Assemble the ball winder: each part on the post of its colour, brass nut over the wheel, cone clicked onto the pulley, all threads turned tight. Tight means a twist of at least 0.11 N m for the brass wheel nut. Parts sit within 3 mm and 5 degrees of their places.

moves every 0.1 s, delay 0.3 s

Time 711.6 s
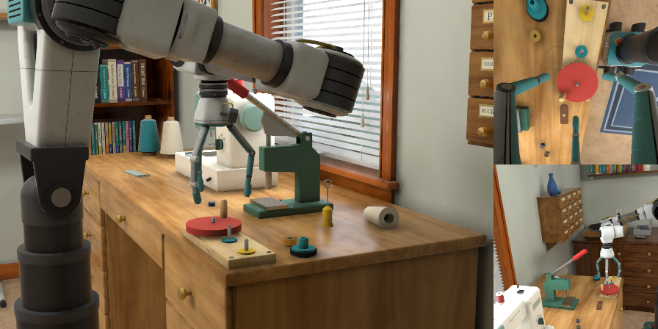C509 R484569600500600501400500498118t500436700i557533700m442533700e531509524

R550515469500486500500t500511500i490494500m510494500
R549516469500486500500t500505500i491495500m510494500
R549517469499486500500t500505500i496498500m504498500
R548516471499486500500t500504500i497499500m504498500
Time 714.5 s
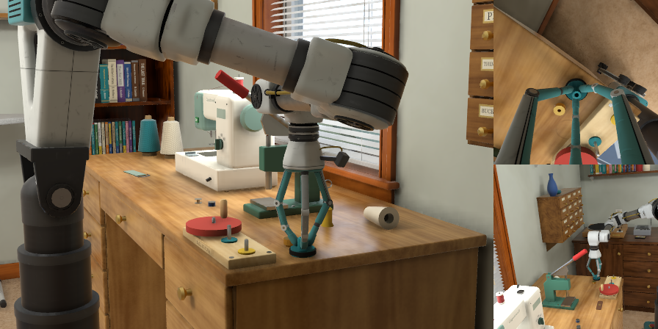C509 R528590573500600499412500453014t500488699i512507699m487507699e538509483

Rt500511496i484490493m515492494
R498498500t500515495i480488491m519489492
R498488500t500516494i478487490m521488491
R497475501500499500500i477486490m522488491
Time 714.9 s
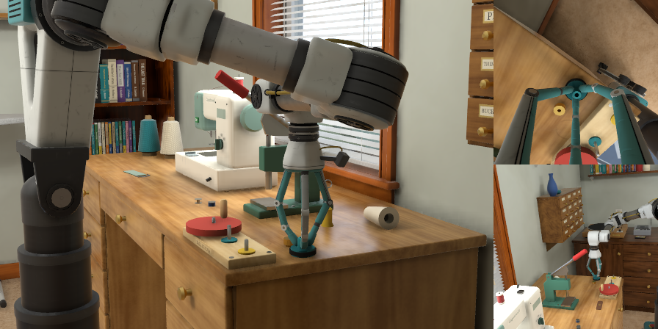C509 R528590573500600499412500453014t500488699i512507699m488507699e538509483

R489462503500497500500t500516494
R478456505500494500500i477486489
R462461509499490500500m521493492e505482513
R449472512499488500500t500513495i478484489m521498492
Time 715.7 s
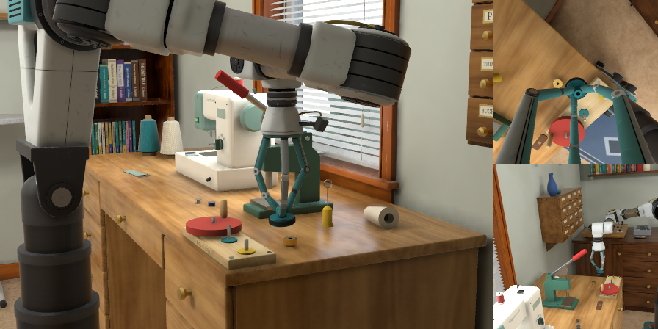C509 R515573576501600499418500443012t500491697i513510700m489503698e540502488

R461506508499488501500t500512496i470488488
R472508506499489501500t500513496i467489486m518491492
R485507503t501514495i465488485m519489491
R493504502t501513495i465488485
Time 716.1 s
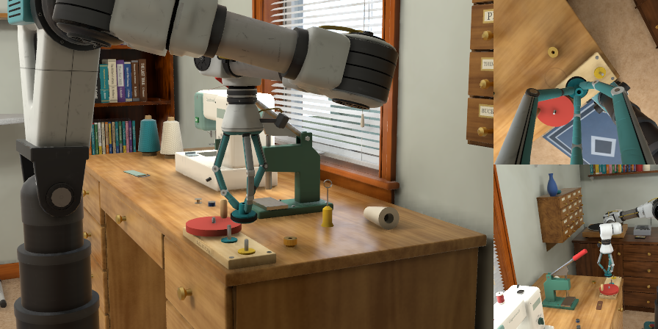C509 R496572580500600498428498431012t500492697i518505700m493508697e539503501

Rt501512496i467489486m519491492
Rt501511497m519493493
Rt501510497i470486487m520495493
Rt501508497i474484488m519497493
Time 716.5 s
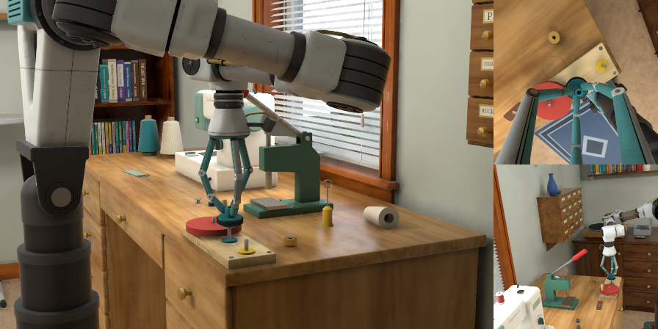C509 R491574581499600497433497426011t500492697i516508700m491506698e537505506

R498501502498500499500t501506498i477485489m517500494
R498501504495500499500t501504499i479486491m515501496
R497502506492500499500t501504499i479488491m514502496
R497502506492500499500t501504499m513501496
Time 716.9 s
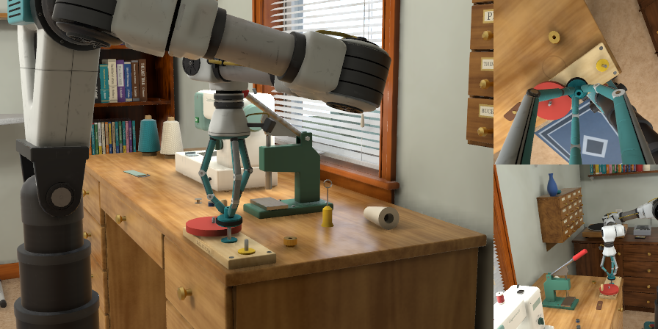C509 R491574581499600497433497426012t500492698i514510700m490505698e537505506

R497503504494500499500t501504498i480490491m511500496
R498505501t501504499i481490492m510499497
R499506500t501504499i481491493
R499507500t501505499i476488490m511498497
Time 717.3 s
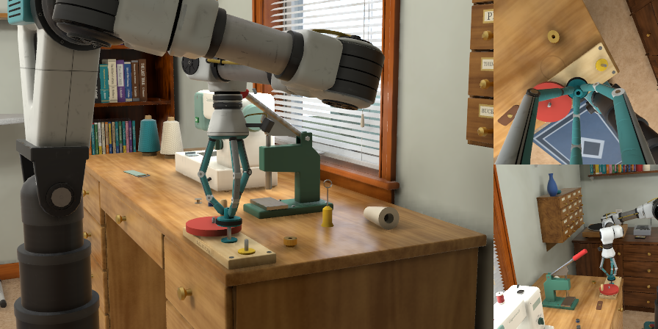C509 R491575582500599489433492426013t500491698i515509700m490508698e536504512

R499507500t501506498m512498496
R499507500t501506498i481491492m511498496
R499507500t501505498i482492493m511499497
R499507500t501505498i483492493m510499497
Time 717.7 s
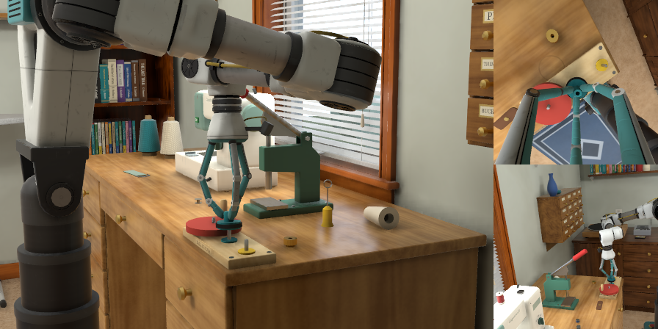C509 R491577582501599487433491426013t500489699i514508699m489507699e536505514

R499507501t501505498i481490492
R498507501t501505498i477488490m511498496
R498507501t501507498i475487489m514497495
R498507501t501509497i473486488m516496494
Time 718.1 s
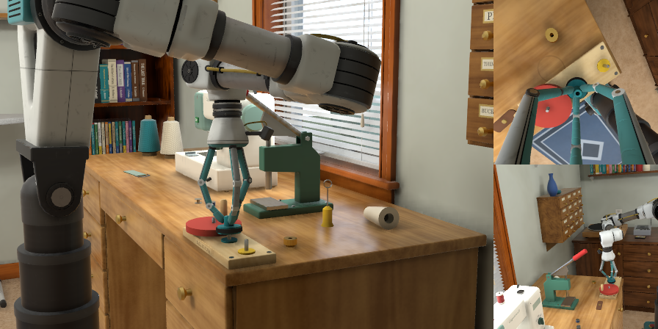C509 R491580582501599487433491426013t500490698i514509699m489508699e535506513

R499507501t501513495i469484485m520494492
R499507501t501515495i466483484m523492491
Rt501516494i468484484m524491490
R498503501t501515494
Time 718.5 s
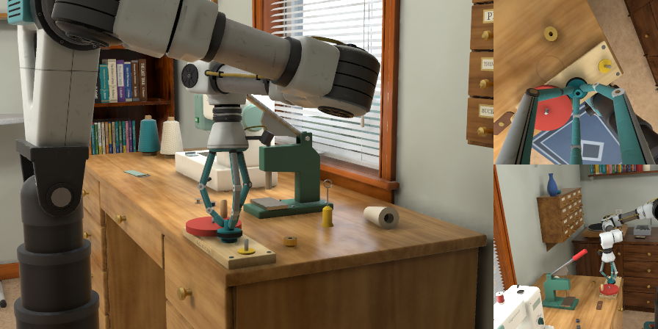C509 R491582582501599487433491426013t500490698i514508699m490507698e535508513

Rt501514494m524491490
Rt501514495
Rt501513495i467483484
Rt501510497i475487489m518493493
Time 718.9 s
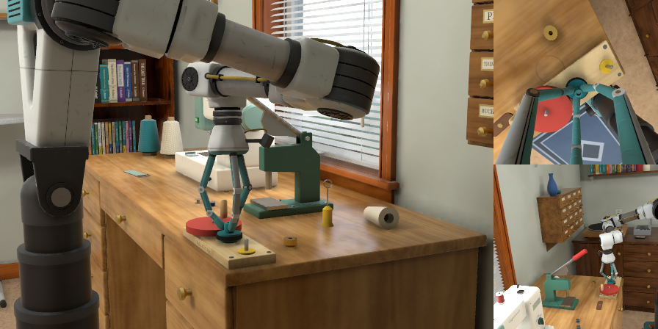C509 R491583582501599487433491426012t500492697i514509699m491508698e535508513

R499501501t500503499i491495497m506498498
R499500501t500499500i501500500m499500500
Rt500499500i501501500m499501500
R499497500t500498500i501501500m498501500
R499487501t500498500i501501500m498501500
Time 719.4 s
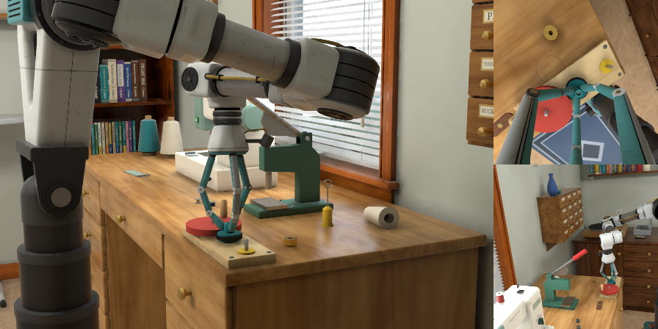C509 R491583582501599487433491426013t500492697i515509700m491508698e535508513

R500475504500499500500t500492500i504502499m495502500
R506466515501497500500t500486501i508505500m489505501
R513464528501495500500t500481502i512507500m485507501
R520470542502494501500t500480501i514508500m483508501
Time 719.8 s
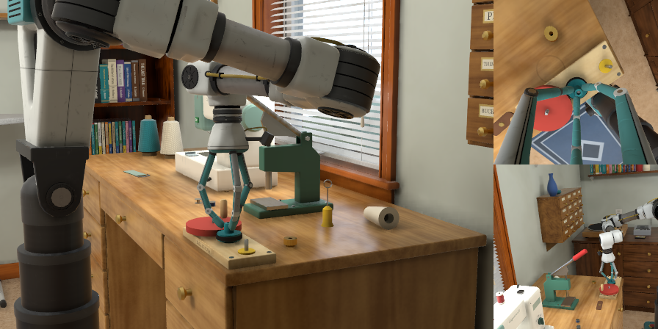C509 R491581583501599487433491426019t500489697i518511700m488510698e535508513

R524478550502493501500t500481501i515508500m483509501
R529485554503493501500t500482500i516508500m484509500
R532490554503492500500t500483500i516508500m484509500
R537492551503492500500t500486500i511506500m488506500
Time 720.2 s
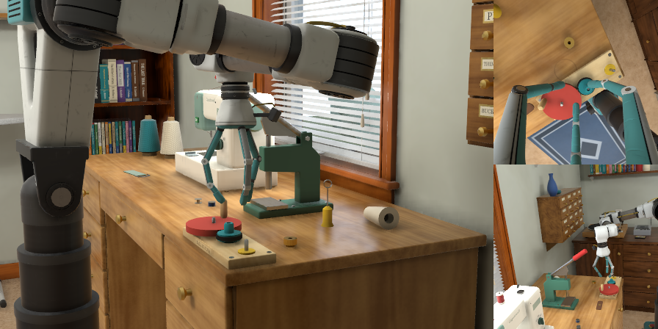C509 R496570592501599489437492423059t500465699i532519700m470518699e535501518

R542493547503492500500t500492500
R547492541504492500500
R552492535504493500500m499501500
R556492529504492500500
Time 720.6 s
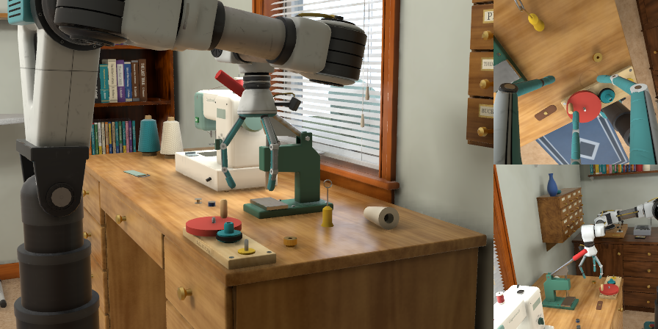C509 R508566610500600491445493417100t500443699i550528700m451528700e532497528

R558493524504492500500e497490509
R556494520504492500500e497490508
R551495516504493499500e497491509
R540499513503493499500
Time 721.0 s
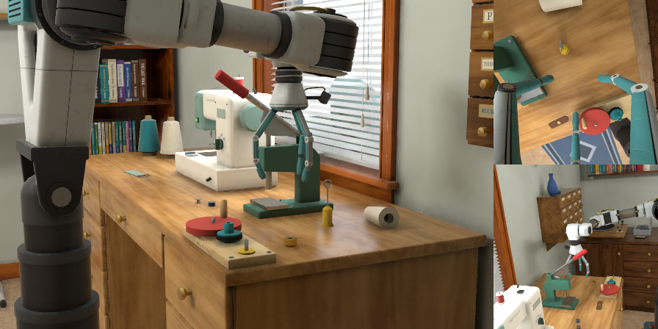C509 R527564622500600495453496412103t500442699i550529700m450529700e530493534

R530503510502494499500
R517503506
R507502503
hold
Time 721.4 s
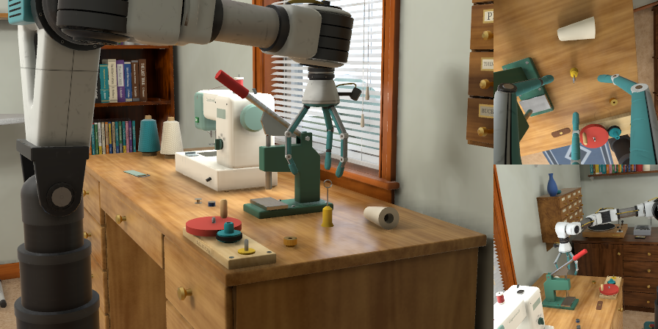C509 R544563628500600499461499408103t500442699i550529700m450529700e529490537

hold
R498500500501500500500
hold
hold
R498511500t500503500i498499500m502499500
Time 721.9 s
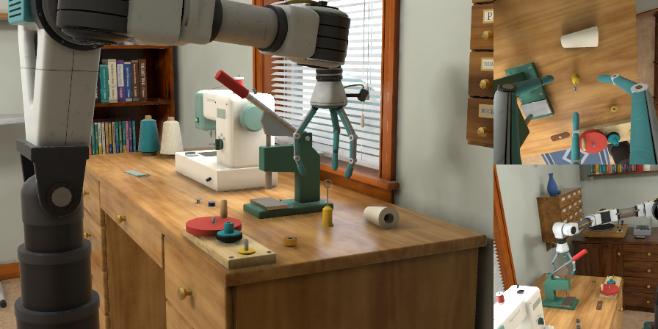C509 R547563629500600500463500407103t500442699i550529700m450529700e528490539

R498523500t500509500i493496500m507496500
R498538500t500512500i490494500m510494500
R498545500t500512500i490494500m510494500
R498547500t500512500i490494500m510494500
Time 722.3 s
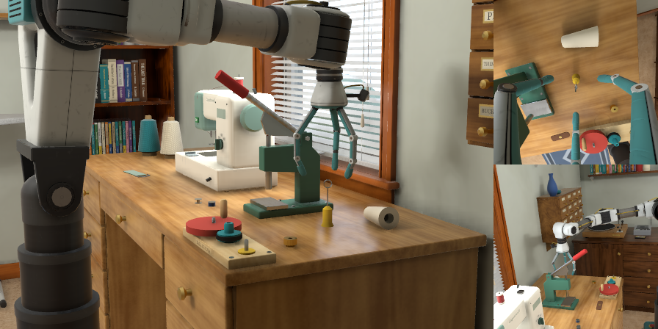C509 R547564629500600500463500407102t500443699i550529700m450529700e528490538

R498543500t500512500i489494500m510494500
R499535500t500512500i489494500m511494500
R498527500t500512500i489494500m511494500
R498516500t500512500i489494500m511494500
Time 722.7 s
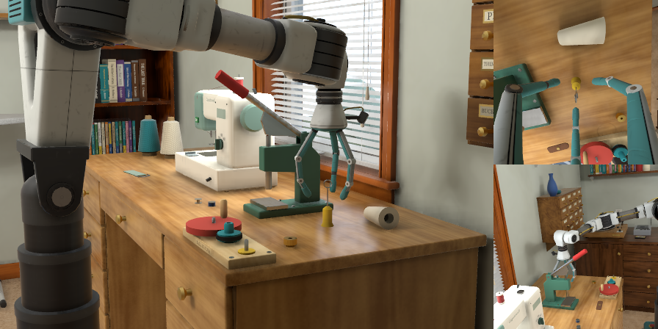C509 R547576629500600500463500407077t500456699i540522700m461523700e526498539

Rt500512500i489494500m511494500
Rt500512500i489494500m511494500
Rt500503500i496497499m504497499
Rt500511497i486492495m514492495
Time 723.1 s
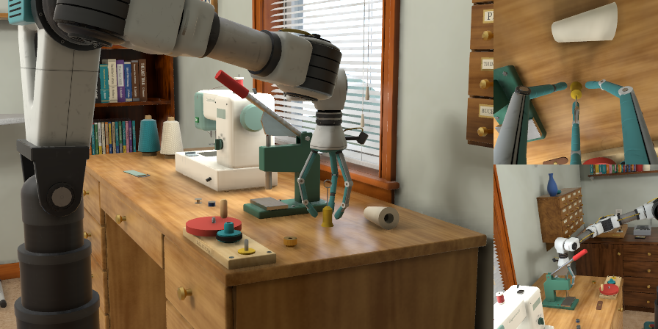C509 R547589629500600500463500407041t500475699i524514700m476514700e524503540

Rt500502500i497498500m503498500
Rt500509498i489494497m511494497
Rt500517494i478488491m522487491
Rt500523490i470483485m529483485
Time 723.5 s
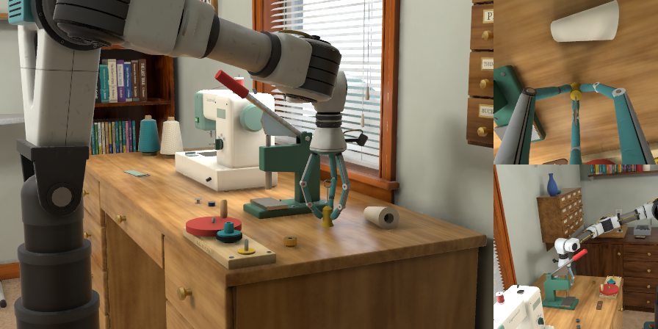C509 R547589629500600500463500407019t500485699i514508699m486508699e524504540

Rt500520492i473484487m526485487
Ri473484487
Rt500520492i471482485m528484486
Ri470482485m529484486
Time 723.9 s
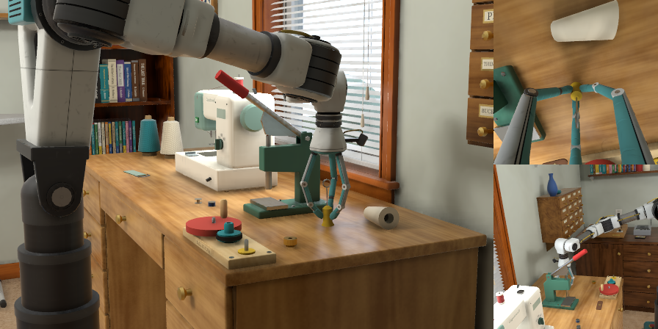C509 R547589629500600500463500407015t500488698i513508699m488507699e524504540

R498498500
R497487498e504492497
R494476493e511487490
R485470479500501500500
R475473464499502500500
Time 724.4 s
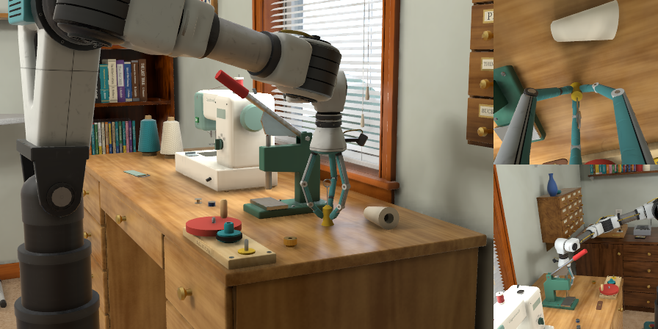C509 R547589629500600500463500407014t500488698i513508699m488507699e524504540

R467480452499503501500
R463486446499503501500
R461492444499504501500
R460495443498504501500
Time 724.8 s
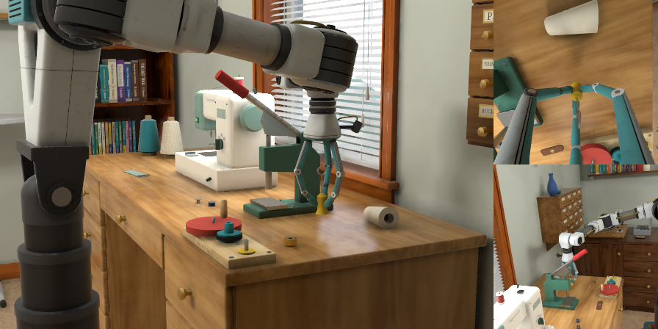C509 R542580621500600500462500408014t500488698i513508699m488507699e530500532

R460496443498504501500m530485486e513503450
R460495443498504502500
R460495443498504502500
R460495444498504502500
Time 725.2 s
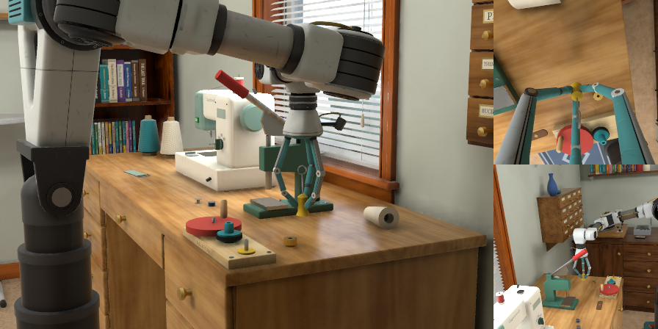C509 R529577602500600500458500409014t500488698i513508699m488507699e537501514

R460496444498504501500
R461496445498504501500
R463498449498504501500
R468499455498503501500
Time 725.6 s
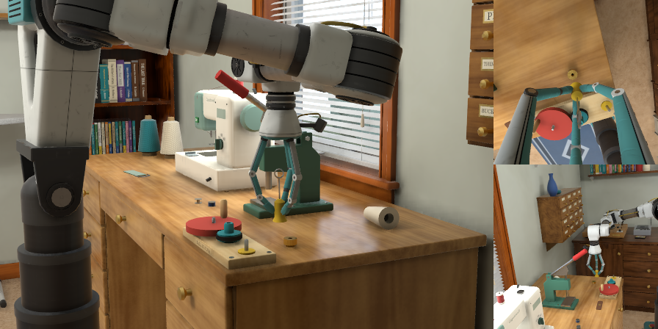C509 R515575583499600499453498412014t500488698i513507699m488508699e539502498

R475504466498503501500
R482507477499503501500
R490507488
R495504495t500519493i469484485
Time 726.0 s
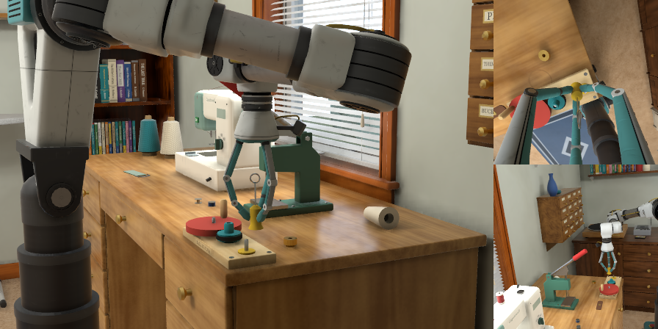C509 R503575566498600498450497414014t500488698i513507699m488508699e539503485

hold
R498500500499500500500
hold
hold
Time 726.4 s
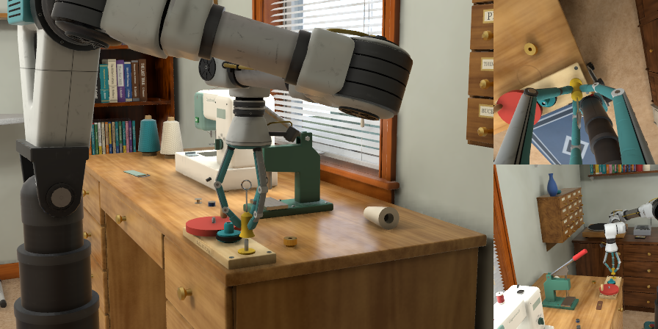C509 R500577561497600497447496415014t500488698i513508699m488508699e539505481

R499500501
R499502501
R498503501501500500500i469483484m531485485
R498505501
R498506501
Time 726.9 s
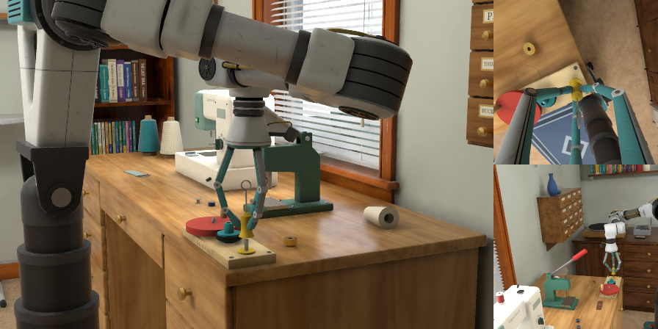C509 R500577561497600497447496415014t500488698i513508699m488508699e539505481

R498506501
R499506501
R499506501
R499506500
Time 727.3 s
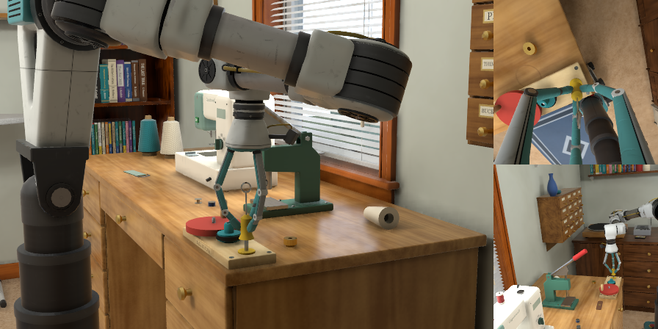C509 R500578561497600498447496415014t500488698i513508699m488508699e538506481

R498506500
R498506500
R498506501
R499506501
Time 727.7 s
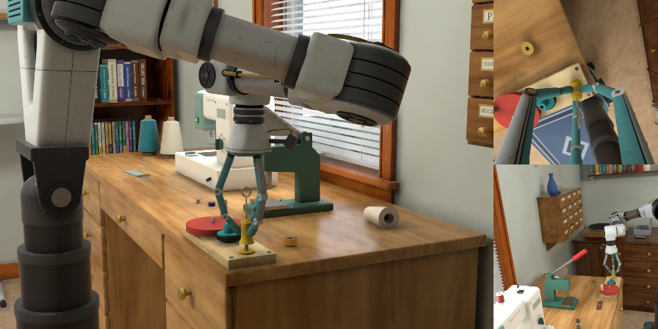C509 R500580561497600498448496415014t500488698i513508699m488508699e538507481

R499506501
R499506500
hold
hold
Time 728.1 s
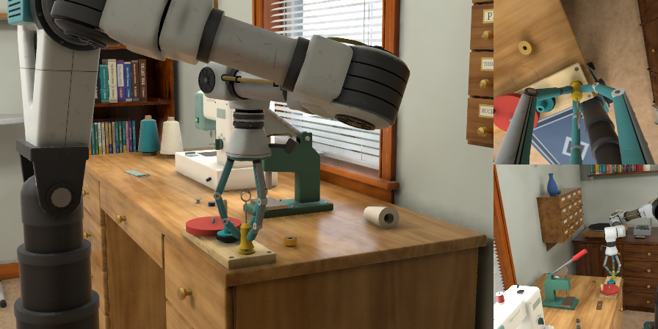C509 R500582561497600497447496415014t500488698i513508699m488508699e538509481

Rt500518494m531486485
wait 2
Rt500509497i483491493m516493494
R498499501t500501500i499500500m500500501
Rt500499500i501501500m499500500
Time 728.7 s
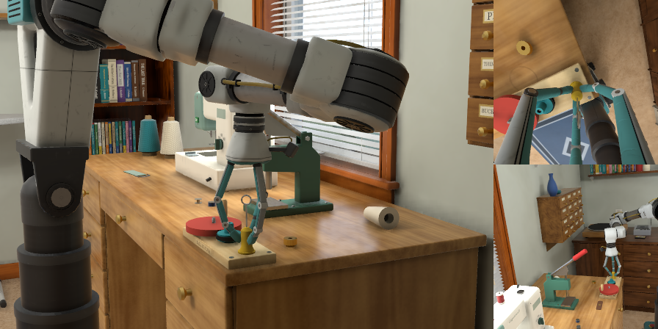C509 R500584561497600498447496415015t500488698i513508699m488508699e537509480

R499498502t500499500i501501500m499501500
R503492506t500498499i501500499m499501499
R509486513500502499500t500498500i501501500m498501500
R519487525500508499500t500490501i507504500m492504500
R527493535500514499500t500485501i513507500m487507500
R533502541500520499500t500481501i516509500m484508500
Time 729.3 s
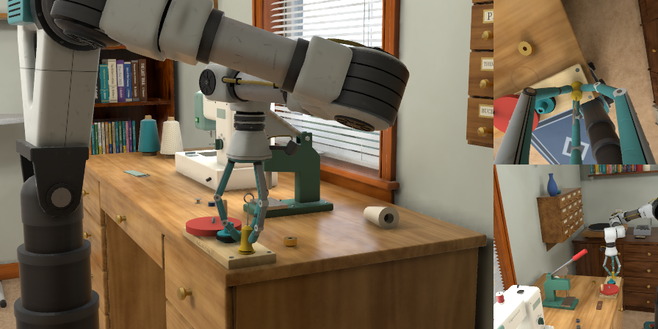C509 R500582562497600498447496415021t500485698i516510699m485510699e538509481

R535506544501522498500t500482500i515508500m485508500
R533508542501524498500t500484500i512507500m487507500
R529509537501524497500
R523510530501522498500m496502500
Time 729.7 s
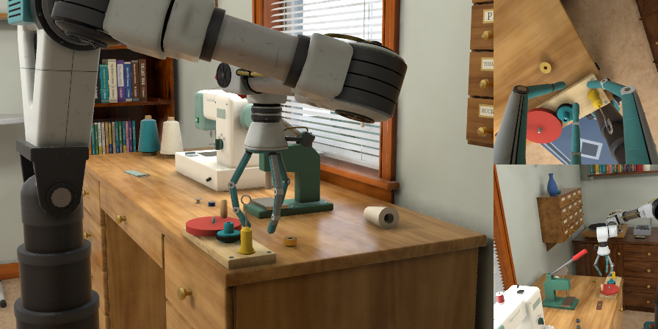C509 R510580574497600498434497425056t500466699i531518699m470518699e538507488

R516511522501519498500
R509508513501512498500
R504504505501506499500
R500501501
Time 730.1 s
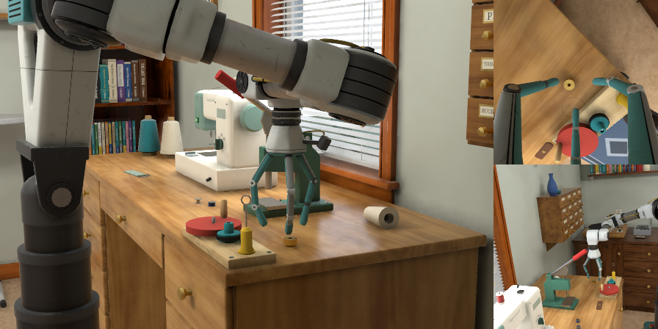C509 R520584586499600499416498446079t500454699i540523699m460523699e538509497

hold
hold
R498508500t500503500i498499500m502499500
R498516500t500508500i493496500m507496500
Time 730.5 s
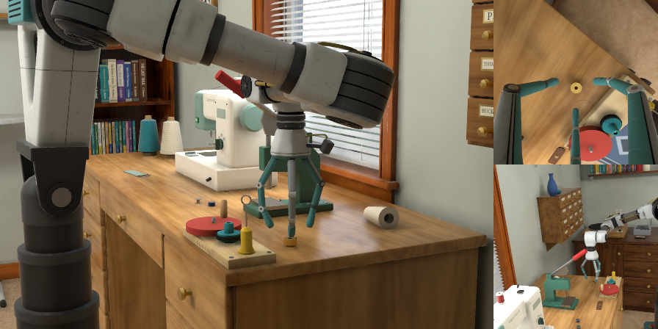C509 R523585588500600500412500453080t500454699i540523699m460523699e537510498

R499521500t500512500i490494500m510494500
R499519501t500512500i490494500m510494500
R499512500t500512500i490494500m510494500
R498506500t500512500i490494500m510494500
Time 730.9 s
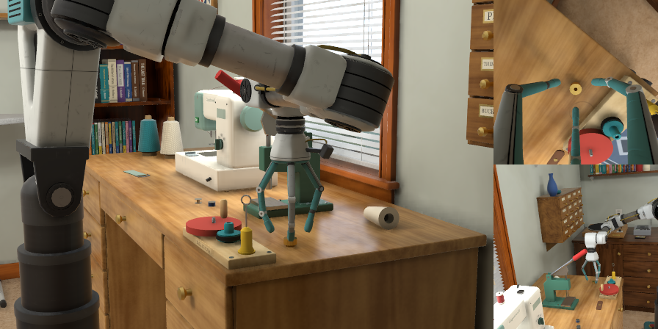C509 R522589588500600500412500453069t500460699i536521699m464521699e536511498

Rt500511500i490494500m510494500
Rt500505500i490494500m510494500
Rt500504499i494497498m507497498
Rt500501500i499500500m501500500
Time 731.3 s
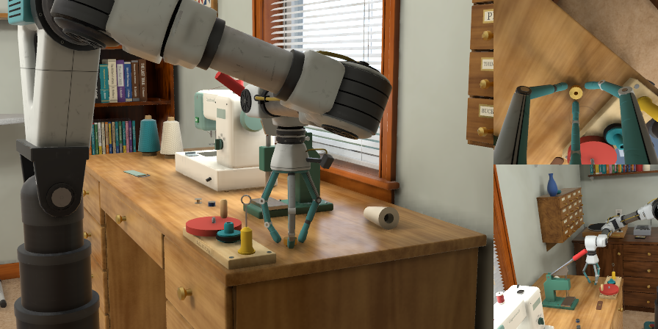C509 R523593588500600500412500452038t500476699i523513699m477513699e536514498

Rt500503499i496498499m504498499
Rt500509497i486492496m513492496
Rt500516494i478487491m522487491
Rt500518494i477487490m524487490
